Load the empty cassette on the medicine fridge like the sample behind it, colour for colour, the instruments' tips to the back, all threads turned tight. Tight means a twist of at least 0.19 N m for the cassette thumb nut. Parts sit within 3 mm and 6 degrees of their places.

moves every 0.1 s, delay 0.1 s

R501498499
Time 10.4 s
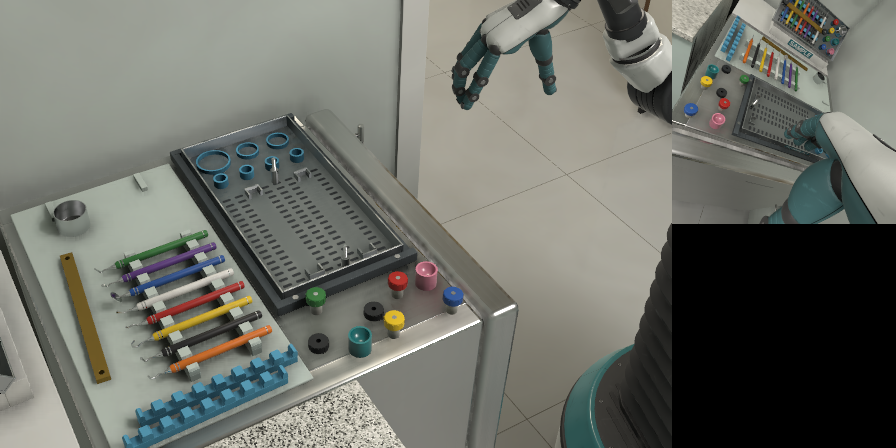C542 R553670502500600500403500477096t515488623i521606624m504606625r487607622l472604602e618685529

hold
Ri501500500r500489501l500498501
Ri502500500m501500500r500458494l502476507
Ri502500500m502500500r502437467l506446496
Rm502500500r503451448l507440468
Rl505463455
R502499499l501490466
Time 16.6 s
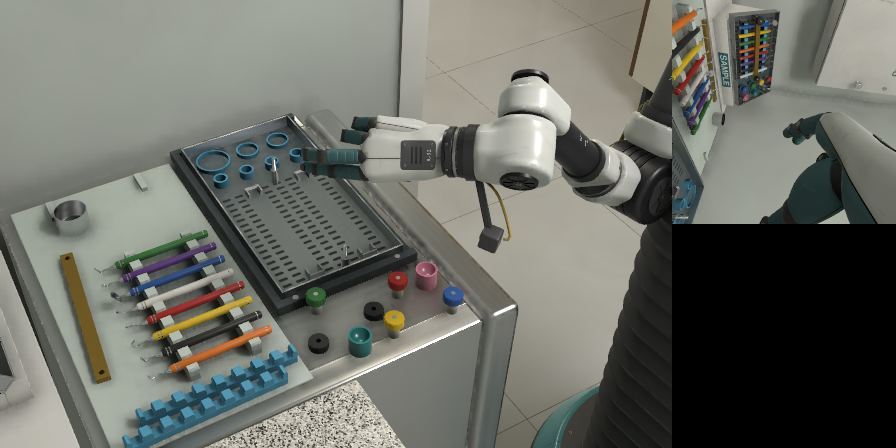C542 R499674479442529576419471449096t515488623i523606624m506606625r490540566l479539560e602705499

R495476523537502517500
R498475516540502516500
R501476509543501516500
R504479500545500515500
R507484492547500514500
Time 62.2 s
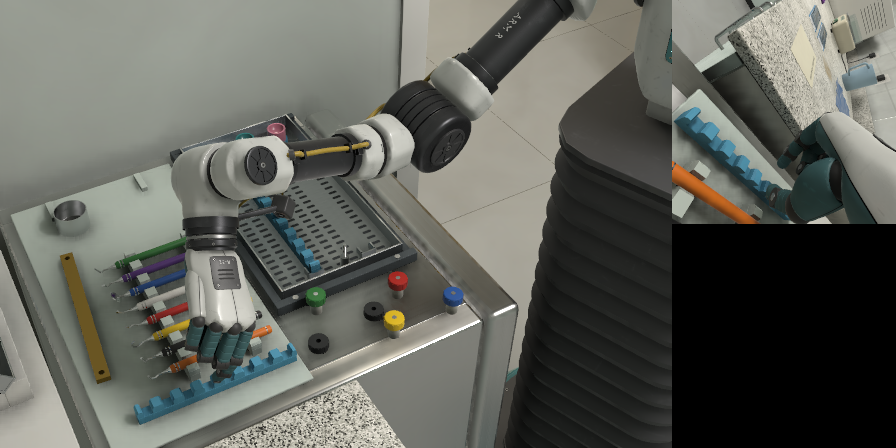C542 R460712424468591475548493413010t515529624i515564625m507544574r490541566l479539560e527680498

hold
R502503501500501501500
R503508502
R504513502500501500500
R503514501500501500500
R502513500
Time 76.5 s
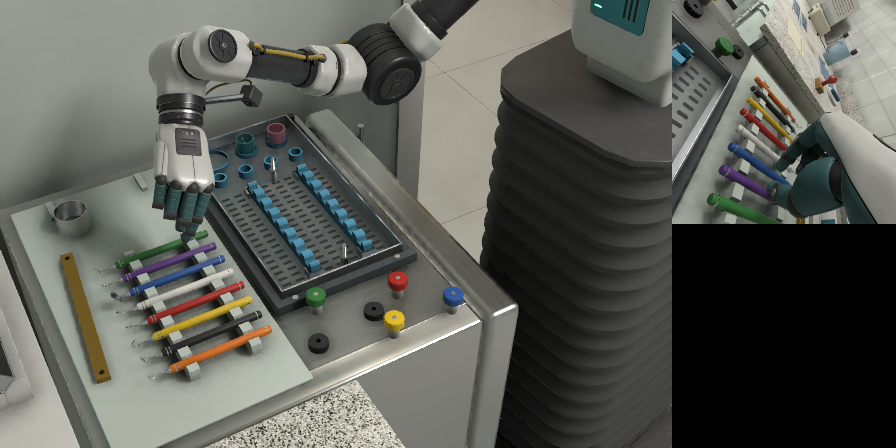C542 R444708476476593471541483411004t515533625i516560626m506543574r490540566l479539559e512682542

R500505488500494500500
R501508495
R502507499
R502502500
hold
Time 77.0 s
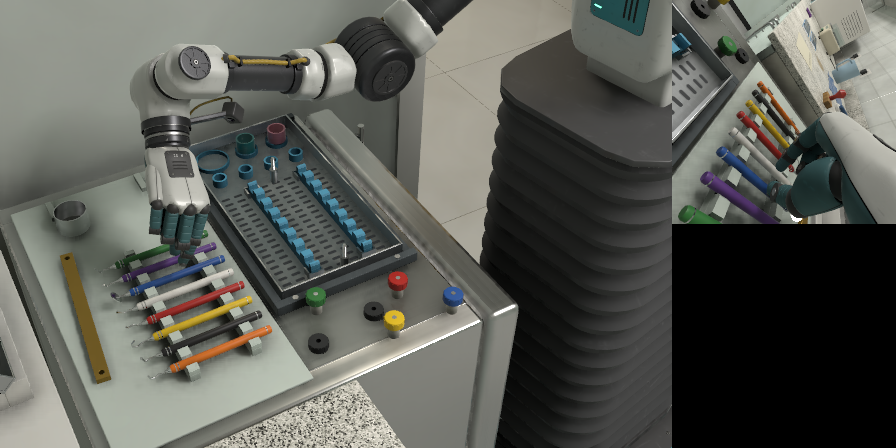C542 R444712471478593469548483414004t515533625i516560626m506543574r490540566l479539559e511679538

hold
R503507500
R504515500
R504518500
R503514500
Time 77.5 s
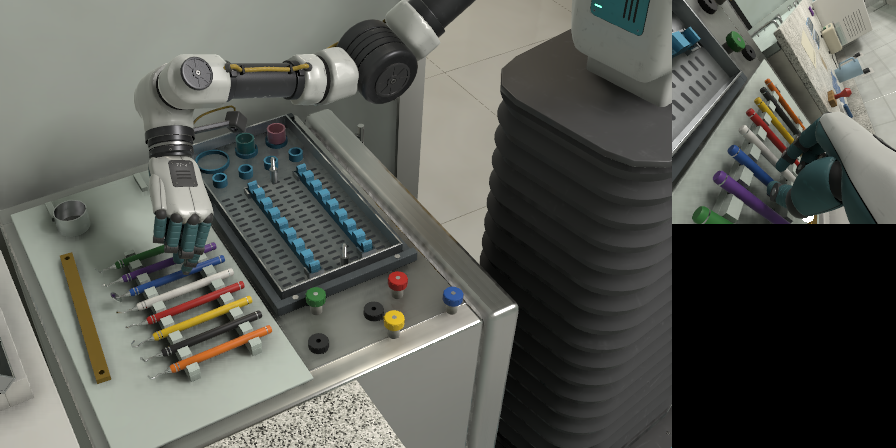C542 R444717471478593469548483414004t515533625i516560626m506543574r490540566l479539559e512680538

R502508500
hold
hold
Rt500506500i501494500
hold
Rt500504500i501493500
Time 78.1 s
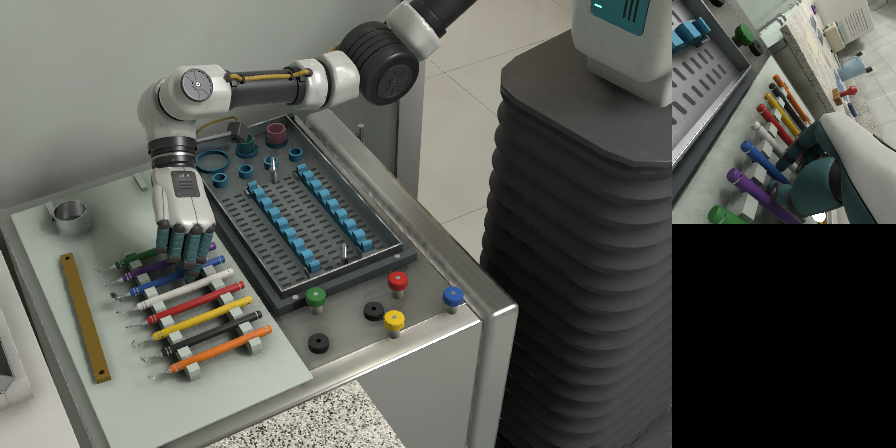C542 R444720471478593469548483414001t515535625i516558626m506543574r490540566l479539559e512680539

Rt500505498i500495498
Rt501508497i501492497m500500497r500500497l500500498
Ri501493497l501500497
Rm500500497r500500497
Rt500507498m500500497r500500497l501501498
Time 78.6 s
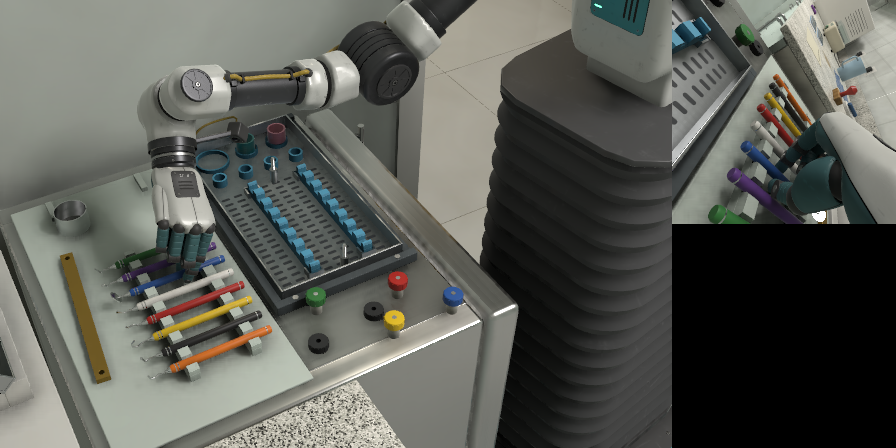C542 R444720471478593469548483414000t515536625i516557626m506544572r490540563l479539557e512680539

hold
R502498500m500500497r500501498l500501498
hold
R502493500
R502485500m500500498r500501498l500500499
R503477500
R506472501
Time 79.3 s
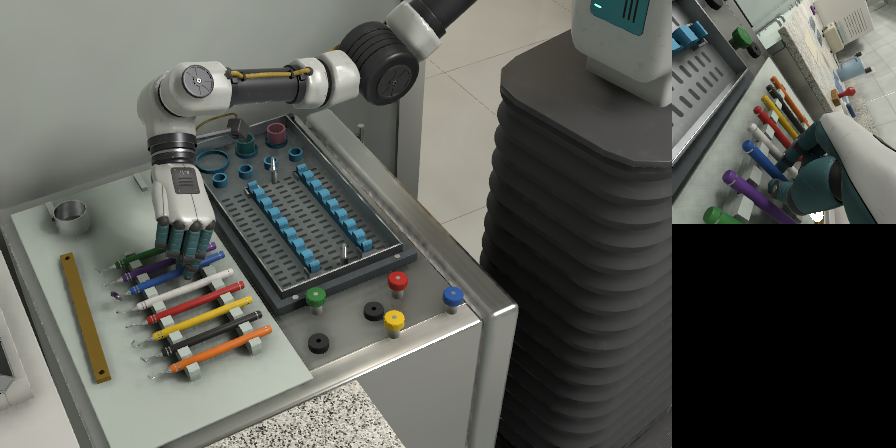C542 R445716471478593469548483414000t515536625i516557626m506544567r490541559l479540554e512680539

R517475504499500500500
R532484507
R545493510498500499500
R555497512
R561499513498499498500
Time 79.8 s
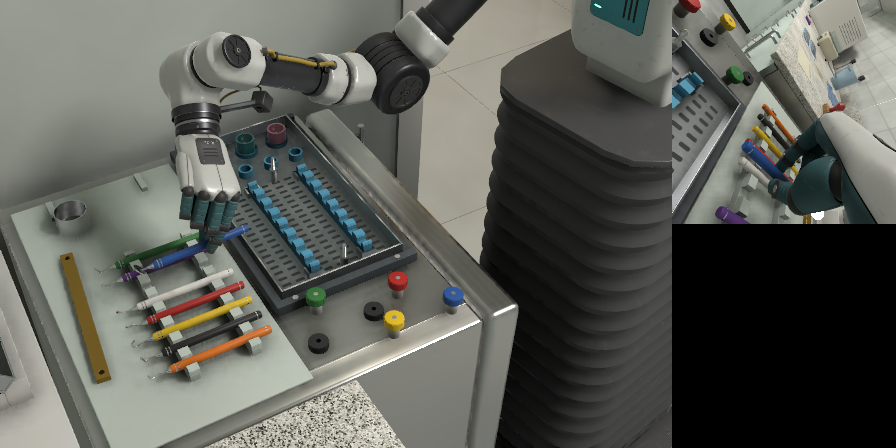C542 R459708475478592467548481414000t515536625i516557626m506544566r490542559l479540554e522694548

R562499512498499498500
R560499512498499498500
R560499512
R553504511499499499500
R541512508499499499500
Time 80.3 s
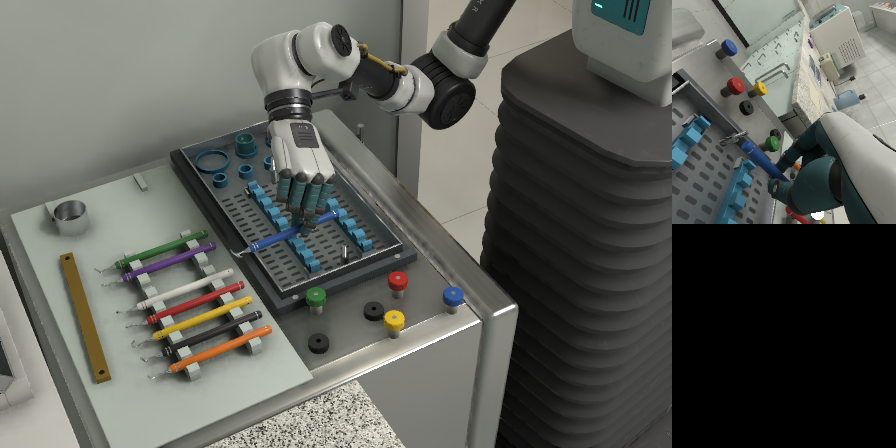C542 R490708482480591464548477415000t515536625i516557626m506544566r490542559l479540554e543708558

R525517505499500499500
R511518502
R503513500500500499500
hold
hold
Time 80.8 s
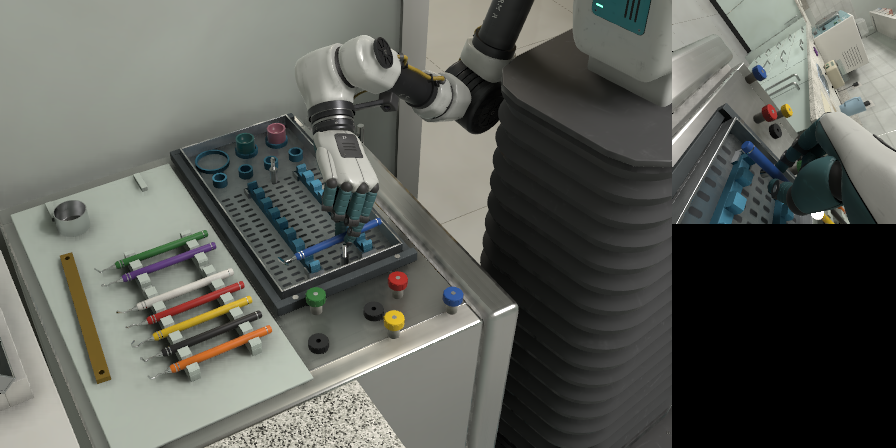C542 R499716484482591463548476416000t515536625i516557626m506544566r490542559l479540554e552711561

hold
hold
hold
R501500499499501501500
R501501499499502502500
R501503500499501502500
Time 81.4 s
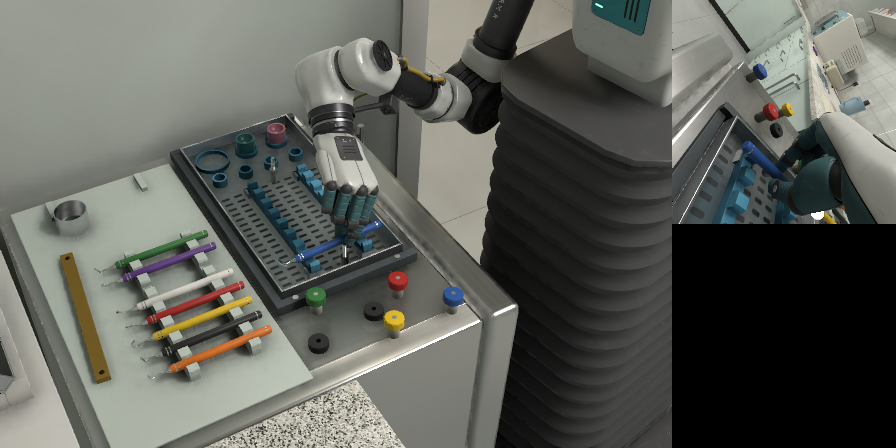C542 R499716484480591463547475415000t515536625i516557626m506544566r490542559l479540554e553711561

R501505500
R501507500
R501506499
hold
hold
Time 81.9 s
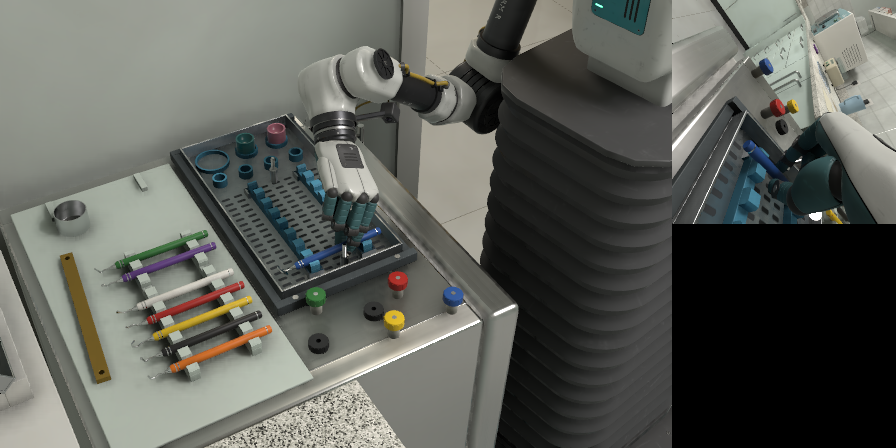C542 R499719484479590462547475415000t515536625i516557626m506544566r490542559l479540554e554712562

R501499500
Rt502507498
Rt501505498i500495498
Rt500502500i500498500
R501498500t499499500i500501500
Rt500497500i500503500
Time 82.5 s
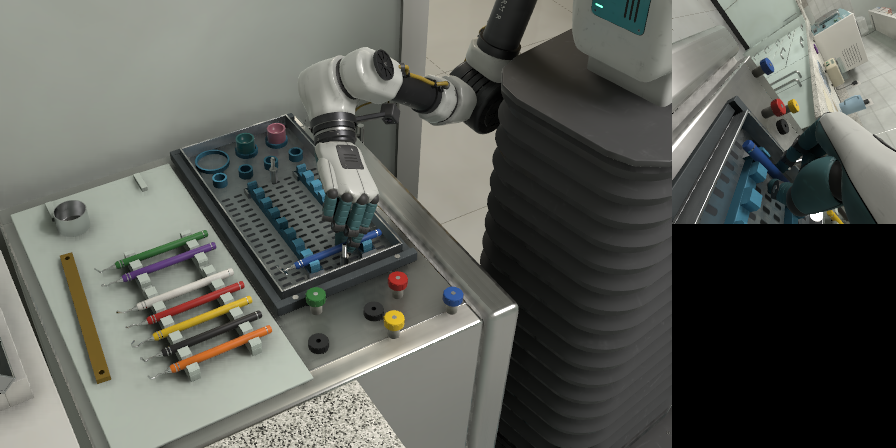C542 R499719484479590462547475415001t515535625i516558626m506544566r490542559l479540554e554712562

Rt500496500i500504500
Ri500503500
Rt500499500m500500502r500500502l500500502
Rt500501499i500500499m500501504r500500503l500498503
Rr500500504l501498503
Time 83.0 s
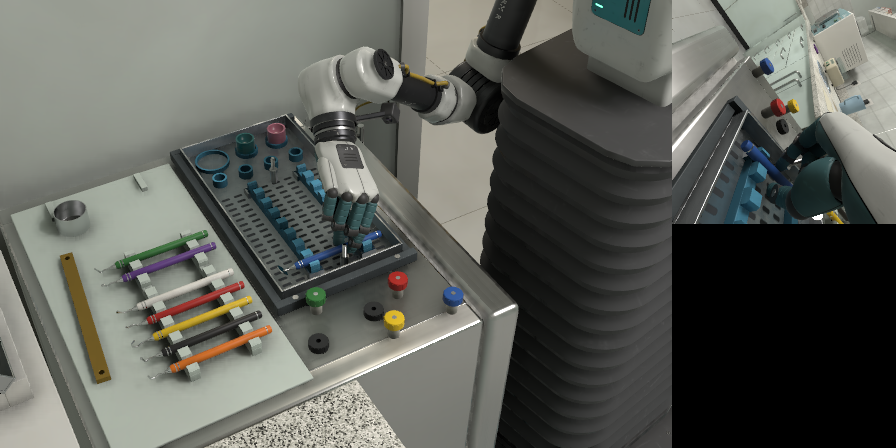C542 R499719484479590462547475415006t515531625i516562626m506544567r490542560l478540555e554712562

Rt500501500m500501503l501499503
R501498499m500500502
R501495499m500500502r499500502
R501491500m500500502l500500501
R501486500l500500501
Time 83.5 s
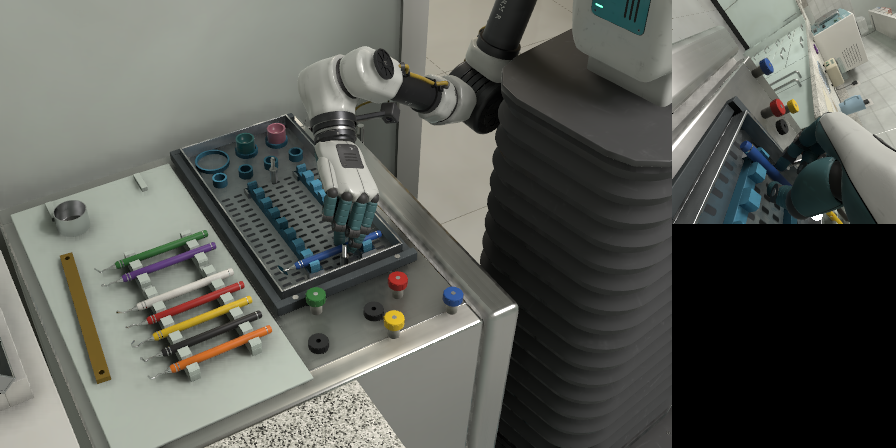C542 R499718484479590462547475415005t515533625i516561625m506545572r490542564l479539558e554711562

R500482499m500500501r500499501
R497477496m500499501
R491476492r500499501
R480484485501500500500m500499501
R469493477502500500500
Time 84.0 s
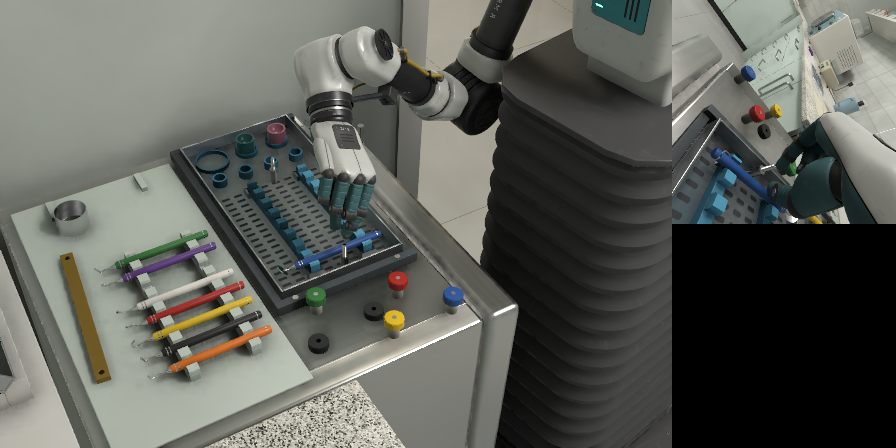C542 R496709482479590462547475415005t515533625i516561625m506544574r490540565l479539559e546709556

R459497469502500501500
R455498466502500501500
R454498466502500501500
R454498466502500501500
R456498468502501501500
